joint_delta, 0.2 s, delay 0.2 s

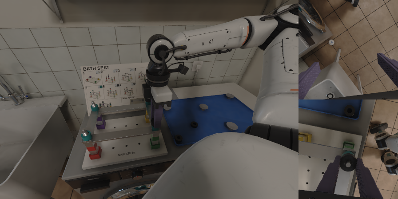R joints 156 65 -147 130 -67 81 173, 326 -299 187, 0 1 -100, -84 54 1, 34. L joints 118 52 -90 107 -67 105 -93, 400 240 286, 0 0 -100, -48 88 0, 128. Torso joints 387. Base. Head -46 37. Camera 130 -62 521, 56 -57 -60, -72 -70 0

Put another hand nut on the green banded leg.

R499501500497499501497515 B500500500
